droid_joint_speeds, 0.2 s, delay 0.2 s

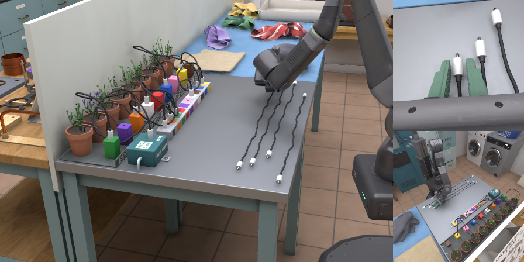R joints 23 36 107 -71 53 -48, 420 -362 15, -16 -75 -64, -98 20 0, 20. Torso joints 281. Base. Camera 535 1300 640, 9 -90 -43, -100 -9 -3

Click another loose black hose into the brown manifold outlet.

[0.00, 0.00, 0.00, 0.00, 0.00, 0.00, 1.00, 0.000, 0.000, 0.000, 0.00]
